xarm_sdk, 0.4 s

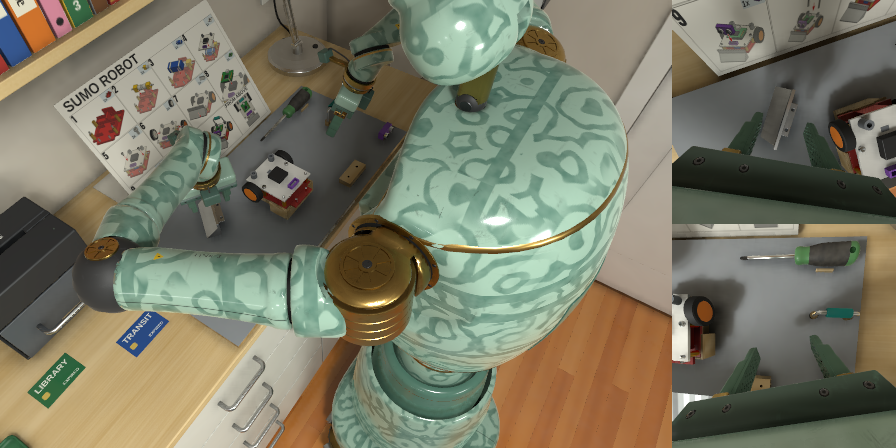R 425 -234 92, 32 10 -94, 27 -96 -1, 70. L 521 98 78, 24 -15 -96, -52 -85 0, 58. Base. Camera -42 491 897, 31 -49 -82, -84 -55 1
right.set_servo_cartesian([425.4, -234.2, 92.1, -179.6, -19.5, 15.4])
right.set_gripper_position(541)
left.set_servo_cartesian([520.8, 97.6, 78.1, 179.9, -16.5, -31.2])
left.set_gripper_position(447)
base.move(0.0, 0.0, 0.0)

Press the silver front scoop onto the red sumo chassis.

right.set_servo_cartesian([425.5, -234.4, 92.5, -179.6, -19.5, 15.3])
left.set_servo_cartesian([522.5, 97.7, 73.8, 179.9, -20.1, -37.5])
base.move(-0.1, 0.0, 0.0)
